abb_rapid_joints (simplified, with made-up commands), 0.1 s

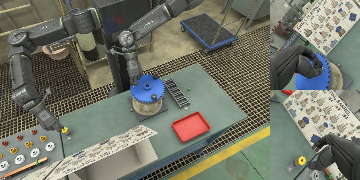R joints 110 106 -120 101 99 -46 -28, 396 -518 125, 1 0 -100, 96 29 1, 37, tips 13 14 104, 20 63 105, 5 64 105, -8 34 55, -18 32 50. L joints 118 0 -111 116 69 -68 111, 396 -110 214, 0 0 -100, -98 22 0, 20, tips 13 -22 104, 20 -55 105, 6 -54 105, -8 -36 47, -18 -35 42. Torso joints 770. Base. Camera 837 -281 824, -53 21 -82, 44 90 -6
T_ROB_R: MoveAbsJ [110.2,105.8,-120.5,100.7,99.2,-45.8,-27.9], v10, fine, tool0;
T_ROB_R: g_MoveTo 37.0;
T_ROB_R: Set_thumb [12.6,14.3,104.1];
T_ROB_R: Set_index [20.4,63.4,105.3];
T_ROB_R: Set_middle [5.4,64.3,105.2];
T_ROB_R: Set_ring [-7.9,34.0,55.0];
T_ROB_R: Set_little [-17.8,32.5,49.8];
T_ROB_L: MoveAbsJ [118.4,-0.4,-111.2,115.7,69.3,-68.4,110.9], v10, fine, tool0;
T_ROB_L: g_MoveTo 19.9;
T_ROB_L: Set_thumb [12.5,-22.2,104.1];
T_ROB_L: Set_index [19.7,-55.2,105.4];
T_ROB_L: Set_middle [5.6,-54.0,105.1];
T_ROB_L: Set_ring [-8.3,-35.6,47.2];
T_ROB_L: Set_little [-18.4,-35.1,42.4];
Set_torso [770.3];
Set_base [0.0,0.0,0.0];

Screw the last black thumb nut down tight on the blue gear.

T_ROB_R: g_MoveTo 37.2;
T_ROB_R: Set_thumb [12.8,14.3,104.1];
T_ROB_R: Set_middle [5.4,64.1,105.1];
T_ROB_R: Set_ring [-7.8,34.0,54.3];
T_ROB_R: Set_little [-17.6,32.5,49.9];
T_ROB_L: MoveAbsJ [118.3,-0.3,-111.4,116.2,68.8,-68.5,111.4], v20, fine, tool0;
T_ROB_L: g_MoveTo 5.2;
T_ROB_L: Set_thumb [13.7,-32.5,101.5];
T_ROB_L: Set_index [18.8,-48.6,103.6];
T_ROB_L: Set_middle [5.4,-49.2,103.3];
T_ROB_L: Set_ring [-8.5,-34.8,47.8];
T_ROB_L: Set_little [-18.1,-35.1,42.3];
